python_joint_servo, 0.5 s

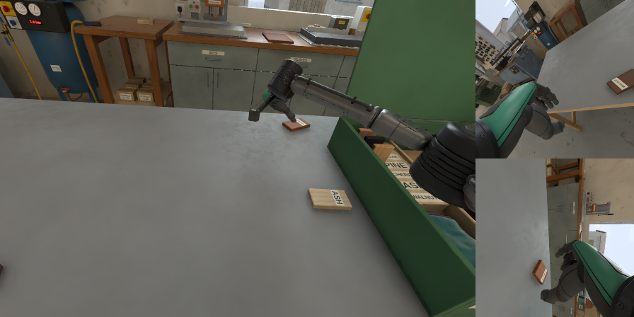R joints 96 47 -79 74 35 -66 10, 727 -401 898, 12 -67 -73, 98 18 -1, 53, tips 14 1 124, 14 93 125, 6 43 74, -10 40 66, -21 39 60. L joints 79 138 -62 129 108 -42 3, 355 498 971, 13 3 -99, -98 -13 -13, 35, tips 15 -22 124, 21 -72 125, 4 -71 125, -13 -72 122, -28 -74 109. Torso joints 157. Base. Head -20 26. Camera 192 -31 1207, 71 -31 -63, -33 -94 8
right.servo_j([1.672, 0.827, -1.387, 1.290, 0.615, -1.160, 0.171])
right.gripper.move(0.053)
right.move_thumb(0.014, 0.001, 0.124)
right.move_index(0.014, 0.093, 0.125)
right.move_middle(0.006, 0.043, 0.074)
right.move_ring(-0.010, 0.040, 0.066)
right.move_little(-0.021, 0.039, 0.060)
left.servo_j([1.377, 2.416, -1.088, 2.250, 1.885, -0.732, 0.057])
left.gripper.move(0.035)
left.move_thumb(0.015, -0.022, 0.124)
left.move_index(0.021, -0.072, 0.125)
left.move_middle(0.004, -0.071, 0.125)
left.move_ring(-0.013, -0.072, 0.122)
left.move_little(-0.028, -0.074, 0.109)
torso.move(0.157)
base.move(0.000, 0.000, 0.000)
head.move(-0.348, 0.455)

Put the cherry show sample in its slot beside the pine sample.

right.servo_j([1.627, 0.707, -1.379, 0.902, 0.618, -0.907, 0.038])
right.move_thumb(0.015, 0.001, 0.124)
right.move_index(0.014, 0.094, 0.125)
right.move_middle(0.006, 0.044, 0.074)
left.move_middle(0.004, -0.070, 0.125)
left.move_ring(-0.012, -0.072, 0.121)
